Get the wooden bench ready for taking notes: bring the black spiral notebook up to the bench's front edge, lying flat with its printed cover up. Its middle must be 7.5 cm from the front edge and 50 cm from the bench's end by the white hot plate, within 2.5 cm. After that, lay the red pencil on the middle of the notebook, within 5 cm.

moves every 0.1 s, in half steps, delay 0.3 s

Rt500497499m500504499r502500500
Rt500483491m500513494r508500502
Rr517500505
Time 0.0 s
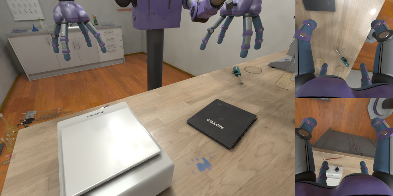C533 R419540416500600500600500495195t500390679i609500679m500609679r391500679 L582536405500600500400500504195t500610679i610500679m500390679r390500679

Rm500509495r517500505
Rm500507495r517500504
Rr517500503
Rr517500502
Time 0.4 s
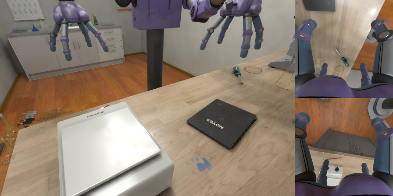C533 R419540416500600500600500495195t500375671i609500679m500620674r402500682 L582536405500600500400500504195t500610679i610500679m500390679r390500679

Rr517500501
Rr517500500
Rr517500499
Rr517500499
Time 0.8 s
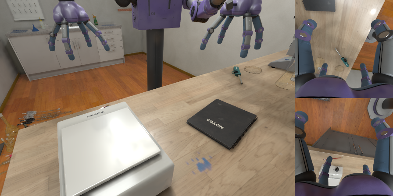C533 R419540416500600500600500495195t500373670i609500679m500626670r426500686 L582536405500600500400500504195t500610679i610500679m500390679r390500679

Rr517500498
Rr517500497
Rr516500496
Rr516500496
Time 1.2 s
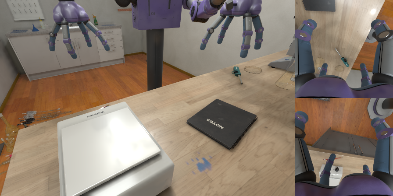C533 R419540416500600500600500495195t500374670i609500679m500626670r444500685 L582536405500600500400500504195t500610679i610500679m500390679r390500679

R505502495499502494500r516500495
R512502487495504487500r515500494
R520504480491506477500r515500493
R531508469487510466500t500499500r515500493
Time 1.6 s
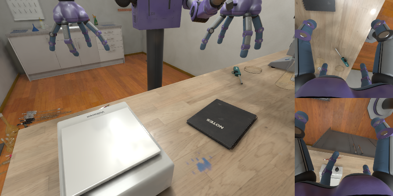C533 R419540416502600500600498495195t500374670i609500679m500626670r467500680 L582536405500600500400500504195t500610679i610500679m500390679r390500679

R540508457485512456500t500499499r514500492
R549510447483514448500t500498499r514500491
R554510442481516445500r513500491
R554510442481518445500r513500490
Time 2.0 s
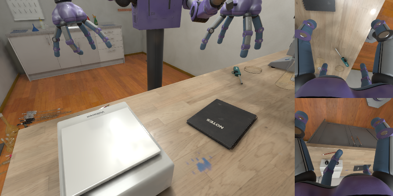C533 R425541410520598493597479490195t500373670i609500679m500626670r484500672 L582536405500600500400500504195t500610679i610500679m500390679r390500679

R549508449484514452500t500499500r512500490
R542506455486512460500r511500489
R540504457489512464500t500499500r511500489
R547506450487514458500r510500488
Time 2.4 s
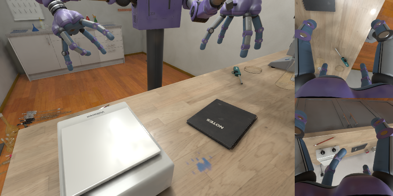C533 R437542399553582477581443485195t500371669i609500679m500626670r500500661 L581536405500600500400500504195t500610679i610500679m500390679r390500679

R560508441484516450500r509500488
R565510436483518446500t500499500r509500488
R569508435483520444500t500499499r508500487
R571508435483522444500r507500487
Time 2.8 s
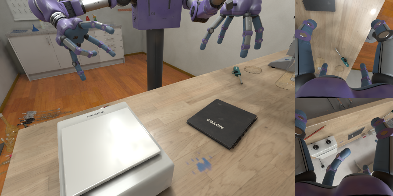C533 R449542387574557463555418485195t500370669i609500679m500626670r515500644 L582536405500600500400500504195t500610679i610500679m500390679r390500679

R571506437485524446500r507500487
R574506440487526447500r505500489
R576506442488526449500t500499500r502500491
R580506441490528451500r500500494
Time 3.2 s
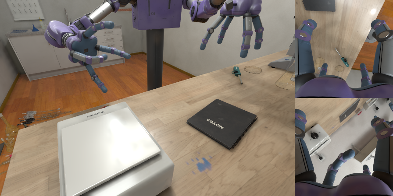C533 R462543375583524450522403489195t500369668i609500679m500626670r523500630 L582536405500600500400500504195t500610679i610500679m500390679r390500679

R582506441492530453500r500500494
R586504442497530456500r499500495
R590506441503532456500r499500495
R594508440510532457500
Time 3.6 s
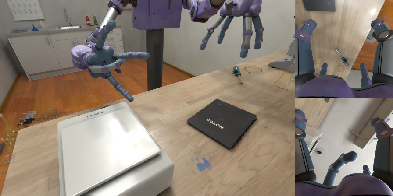C533 R478542361575491434484401495195t500368668i609500679m500626670r527500619 L582536405500600500400500504195t500610679i610500679m500390679r390500679

R596514442519532462500
R594520442527532464500
R593528443536530468500
R585532446539524472500
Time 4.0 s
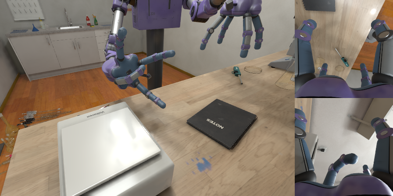C533 R497543348553473420453412499195t500368668i609500679m500626670r526500614 L582536405500600500400500504195t500610679i610500679m500390679r390500679

R567528460536518478500
R553528471532512485500
R546526474530510488500
R554526473536510485500
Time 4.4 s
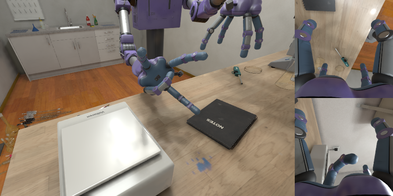C533 R516548336532485407433426489195t500368668i609500679m500626670r526500614 L582536405500600500400500504195t500610679i610500679m500390679r390500679

R568530474547510480500
R577532478555506481500
R579532486560502482500
R575532497560496484500
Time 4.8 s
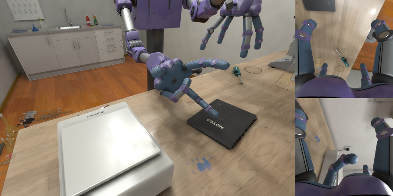C533 R527554331524505403424438478195t500368668i609500679m500626670r526500614 L582536405500600500400500504195t500610679i610500679m500390679r390500679

R571532510560492484500
R566534523560490486500
R564536536559486488500
R558536545553484491500
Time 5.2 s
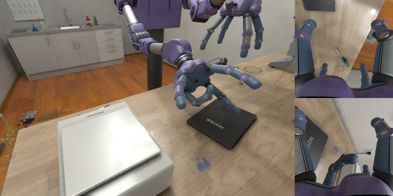C533 R543562329527540413418462457195t500368668i609500679m500626670r526500614 L582536405500600500400500504195t500610679i610500679m500390679r390500679

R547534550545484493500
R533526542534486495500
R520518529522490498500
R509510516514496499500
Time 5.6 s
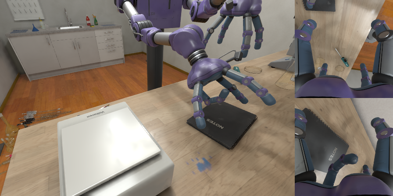C533 R557570338538568437421490440195t500368668i609500679m500626670r526500614 L582536405500600500400500504195t500610679i610500679m500390679r390500679

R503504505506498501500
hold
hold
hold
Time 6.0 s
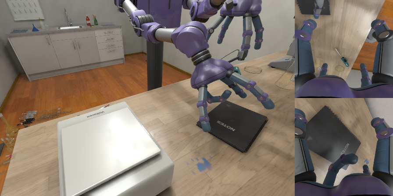C533 R561574344543575450424500435195t500368668i609500679m500626670r526500614 L582536405500600500400500504195t500610679i610500679m500390679r390500679

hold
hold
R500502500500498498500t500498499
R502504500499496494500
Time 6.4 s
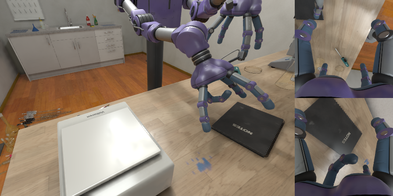C533 R561574344543575450424500435195t500368668i609500679m500626670r526500614 L582536405500600500400500504195t500610679i610500679m500390679r390500679

R502510500496492491500
R502514502495490487500
R505522505493486483500
R507524507489482478500
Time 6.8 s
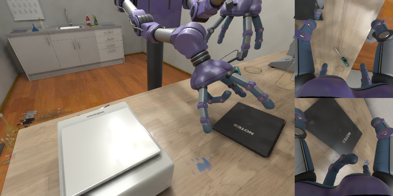C533 R562574344546574451426501433195t500366667i609500679m500626670r526500614 L582536405500600500400500504195t500610679i610500679m500390679r390500679

R511530514489482478500
R514530520488484480500
R519526525487488486500
R518520521489494494500
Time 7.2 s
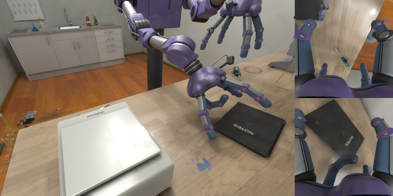C533 R563579345560564452434506425195t500366667i609500679m500626670r526500614 L582536405500600500400500504195t500610679i610500679m500390679r390500679

R513512514490500502500
R507510507491504506500
hold
hold
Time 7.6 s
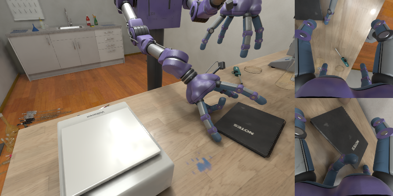C533 R567583350568556452440504420195t500366667i609500679m500626670r526500614 L582536405500600500400500504195t500610679i610500679m500390679r390500679

R500504500500500500500
Rr499499502
Rr498499503
R500504502r498499504 L500498500
R502504502500502502500r497500504 L502496498498500500500
R504504501502502502500r498500504 L504490497494500499500
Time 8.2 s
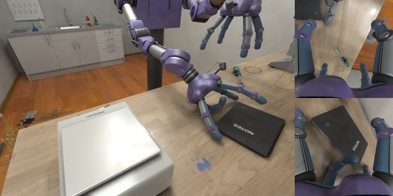C533 R568584350565556449439500421195t500366667i609500679m500626670r526500613 L582536405500600500400500504195t500610679i610500679m500390679r390500679

R507504503504502501500 L504486499491500498500
R509502502505504503500r499500502 L504480499489500496500
R511498502505506505500r500500499 L507476496487500496500
R514496499505508505500r501500497 L510472498485498497500
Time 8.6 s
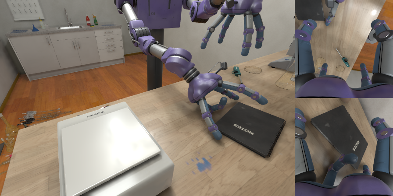C533 R568583350564557449438500422195t500366667i609500679m500626670r525500615 L582535405500600497400501504195t500610679i610500679m500390679r390500679

R514492497507512507500 L510470500485498497500
R514492497508514509500 L509466504485500497500
R512494498508514509500 L511468506485500497500
R510498498506514509500 L512468508483498495500
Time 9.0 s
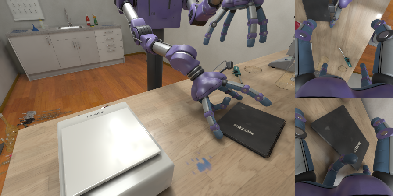C533 R570583350560561449434501425195t500366667i609500679m500626670r525500614 L584530404503599487400503503195t500610679i610500679m500390679r390500679

R504504499505510507500 L510470508485496497500
R502506502503506505500 L510474510487498496500
R500508500503506504500 L510478508489498498500
L507484507493498497500
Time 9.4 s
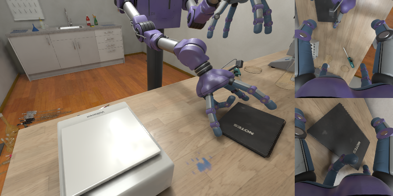C533 R572583350551568447427501431195t500366667i609500679m500626670r526500613 L586523405506597475400506502195t500610679i610500679m500390679r390500679

hold
L500498500500500500500
hold
hold
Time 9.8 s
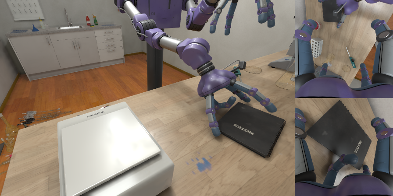C533 R572584350548569446425500434195t500366667i609500679m500626670r526500613 L588518407508595469400508500195t500610679i610500679m500390679r390500679

Rt500514508m500494504
Rt500513508m500490505
Rt500515508m500490505
Rt500511505m500490504
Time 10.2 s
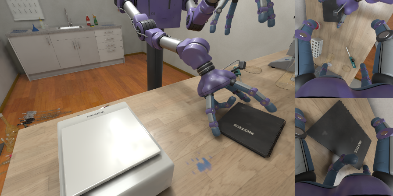C533 R572584350548569446425500434195t500367667i609500679m500626670r526500613 L588518407507595469400508500195t500610679i610500679m500390679r390500679

Rt500508503m500490504
Rt500508503m500490504
Rt500512504m500490504
Rt500515506
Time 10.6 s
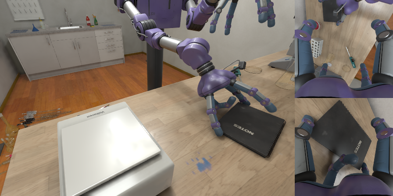C533 R572584350548569446425500434195t500384677i609500679m500614676r526500613 L588518407507595469400508500195t500610679i610500679m500390679r390500679

Rt500518506
Rt500518506
Rm500487505
Rt500514505m500484506
R500502500498500502500
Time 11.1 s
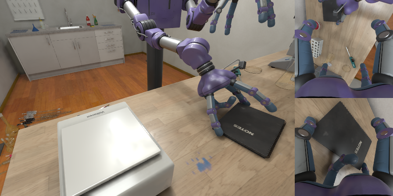C533 R573584350548569446425501434195t500389679i609500679m500617675r526500613 L588518407507595469400508500195t500610679i610500679m500390679r390500679

R500502500
R496502503
R491502504
R482502510498502502500
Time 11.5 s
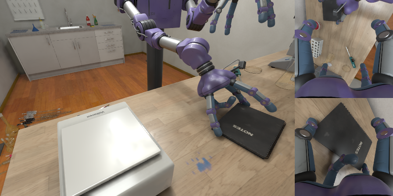C533 R572584350548569447425501434195t500391680i609500679m500619674r526500613 L588518407507595469400508500195t500610679i610500679m500390679r390500679

R473502518501502504500
R460502526501502504500
R449502531501504504500
R440502537501504506500
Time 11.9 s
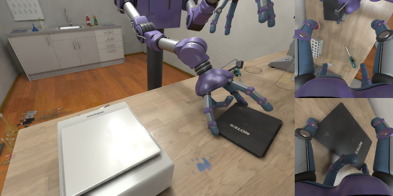C533 R569584352547570447424501434195t500391680i609500679m500619674r526500613 L588518407507595469400508500195t500610679i610500679m500390679r390500679

R435502540503504505500
R429502545503504505500
R422502546504506507500
R418502549505506507500
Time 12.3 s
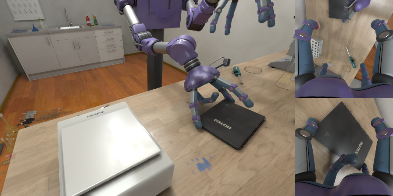C533 R559584358545572446423501437195t500391680i609500679m499619674r526500613 L588518406507595469400508500195t500610679i610500679m500390679r390500679

R417502551505506507500
R415502552504504507500
R413502552505504507500
R415502552505506507500
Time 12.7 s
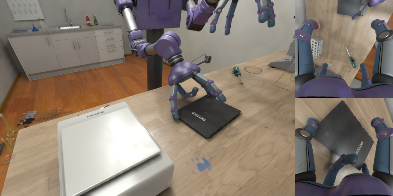C533 R540584369540575447419501441195t500391680i609500679m500619674r526500613 L588518406507595469400508500195t500610679i610500679m500390679r390500679

R417502551505506507500
R420502549505504507500
R423502544505504505500
R431502540503504505500
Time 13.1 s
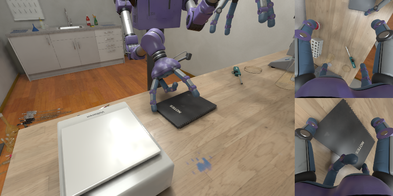C533 R524584379536577448417501444195t500391680i609500679m500619674r526500613 L588518406507595469400508500195t500610679i610500679m500390679r390500679

R436502537503504505500
R446502533503504505500
R455502528503502505500
R466502521503502505500
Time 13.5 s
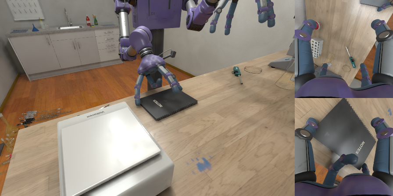C533 R507584390532580449415501447195t500391680i609500679m500619674r526500613 L588518407507595469400508500195t500610679i610500679m500390679r390500679

R474502513
R485502507
hold
hold
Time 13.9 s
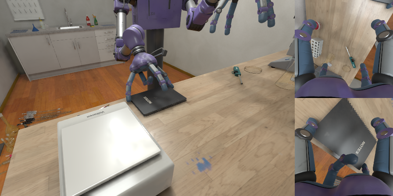C533 R500584394530581450414501449195t500391680i609500679m500619674r526500613 L588518407507595469400508500195t500610679i610500679m500390679r390500679

hold
Rt500485493m500508496
Rm500509495
Rt500485493m500510495
Rt500486492m500507496
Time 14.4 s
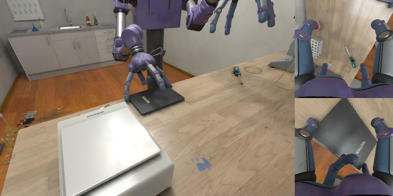C533 R499584395530582451414501449195t500389679i609500679m500619674r526500613 L588518407507595469400508500195t500610679i610500679m500390679r390500679

Rt500487491m500503498
Rt500491494m500500499
hold
Rm500499501
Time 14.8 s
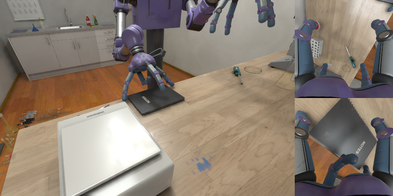C533 R499584395529582451414500449195t500370669i609500679m500629669r526500613 L588518407507595469400508500195t500610679i610500679m500390679r390500679

Rt500501501
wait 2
R500492500t500502501
R498482498t500502501
R491468494
R481458487
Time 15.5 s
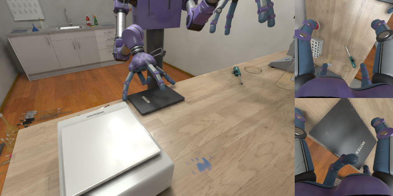C533 R499584395529582451414500449195t500364666i609500679m500628669r526500613 L588518407507595469400508500195t500610679i610500679m500390679r390500679

R476454484
R476456482
R481468487
R486478491
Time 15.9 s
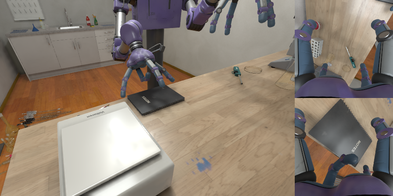C533 R497578393529582450414500449195t500366667i609500679m500628669r526500613 L588518407507595469400508500195t500610679i610500679m500390679r390500679

hold
hold
hold
Rt500521511i494500501m500486507r496500512
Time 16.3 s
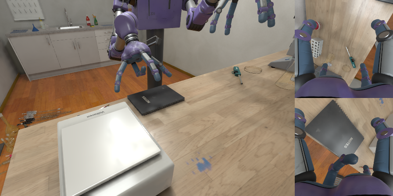C533 R492570390529582450414500449195t500366667i609500679m500628669r526500613 L588518407507595469400508500195t500610679i610500679m500390679r390500679

Rt500523512i483500505m500484508r495500513
Rt500527512i483500505m500484507r495500513
Rt500526508i483500504m500483506r494500513
Rt500521505i486500502m500483505r493500512
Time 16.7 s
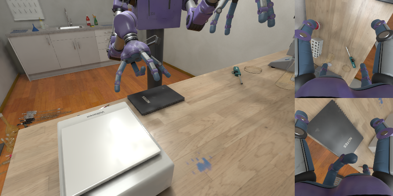C533 R492570390529582451414500449195t500378674i606500680m500621673r524500619 L588518407507595469400508500195t500610679i610500679m500390679r390500679

Rt500517502i489500501m500483504r493500512
Rt500514500i491500500m500483503r492500512
Rt500513500i493500500m500483503r491500512
Rt500512498i494500499m500483502r491500511
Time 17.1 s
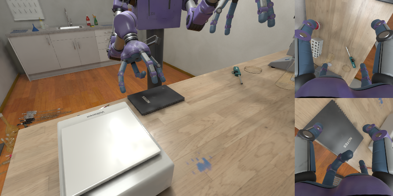C533 R492570390529582450414500449170t500410684i585500685m500600681r516500635 L588518407507595469400508500195t500610679i610500679m500390679r390500679

Rt500511498i494500499m500483501r490500511
Rt500511497i495500499m500484501r489500511
Rt500511497i495500499m500486501r491500509
Rt500508497i495500499m500488501r494500507
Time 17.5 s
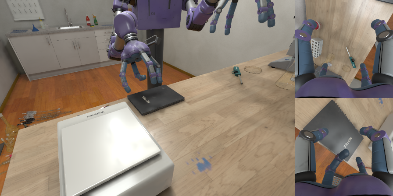C533 R492570390529582450414500449127t500429683i575500684m500576684r505500651 L588518407507595469400508500195t500610679i610500679m500390679r390500679

R500500498500498502500i495500498m500487500r496500505
R498498498499494504500i495500498m500487500r497500505
R495498495498486509500i495500498m500487499r497500505
R493498493495476515500i495500498m500488499r497500504
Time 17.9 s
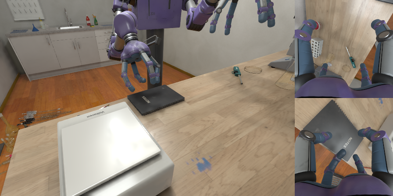C533 R492570390529582451414500449102t500440679i569500683m500561685r496500661 L588518407507595469400508500195t500610679i610500679m500390679r390500679

R490496490492466522500i495500498m500488499r497500505
R487494486491456528500m500488498r497500504
R485494485490452533500m500488498r496500504
R484494483490450533500m500488498r496500504
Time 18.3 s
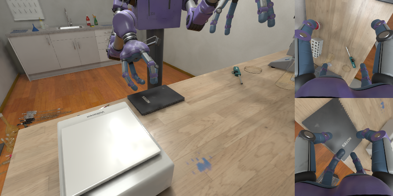C533 R491570389529583452422491438085t500440679i562500680m500546684r492500667 L588518406507595469400508500195t500610679i610500679m500390679r390500679

R485496485490450531500m500489498r496500504
R482496483490450531500m500488497r497500504
R483496485490450533500m500490497r496500504
R482494483492450532500m500494498r496500504
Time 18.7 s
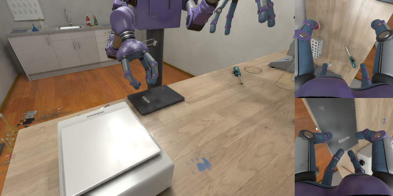C533 R488569386526586456453471417071t500440679i560500679m500531682r487500672 L588518407507595469400508500195t500610679i610500679m500390679r390500679

R481498486492448530500r496500503
R478498484492448530500
R481500486494450530500
R482498483494450530500
